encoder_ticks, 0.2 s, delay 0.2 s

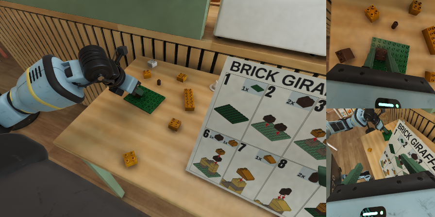R joints 87 38 -14 137 -82 90 8, 382 -114 275, 20 80 -57, 97 -25 -1, 110. L joints 69 56 -35 117 -129 78 34, 563 305 31, 54 -12 -83, -17 -99 3, 30. Torso joints 319. Base. Camera 211 33 436, 59 27 -76, 42 -91 0
3037,2478,1885,3609,1116,3073,2144,110,2838,2679,1645,3377,578,2940,2436,30,319,0,0,2048

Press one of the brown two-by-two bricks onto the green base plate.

3038,2477,1883,3608,1116,3074,2145,110,2874,2651,1616,3360,565,3006,2429,0,319,0,0,2048
